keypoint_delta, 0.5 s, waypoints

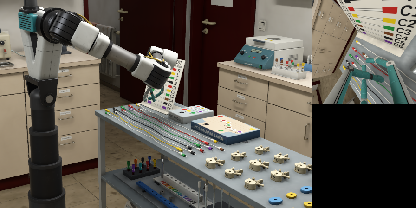R -36 674 2393, -35 79 51, 43 61 -66, 40, tips 0 53 154, 11 7 200, -11 7 200. Base. Camera 763, 0 28 96, 100 -2 0

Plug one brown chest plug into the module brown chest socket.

R480576536505502498502497505t500500500i500500500m500500500 B500500500
